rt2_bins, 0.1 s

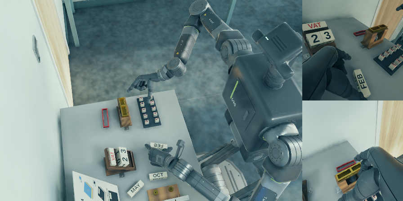R 392 -293 184, 51 49 -71, 70 -71 1, 67, tips 15 -9 124, 15 102 125, 6 43 74, -10 40 66, -22 39 59. L 348 -62 76, -24 -66 -71, -94 35 0, 69, tips 15 10 124, 15 -103 124, 6 -44 74, -10 -40 66, -21 -39 60. Base. Camera 562 520 1354, -16 -54 -82, -97 23 3

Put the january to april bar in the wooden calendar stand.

0 128 128 128 128 128 128 76 128 128 128 128 128 128 128 128 128 128 128 128 128 128 128 127 125 122 128 128 128 72 128 128 128 128 128 128 128 128 128 128 128 128 128 128 128 128 128 128
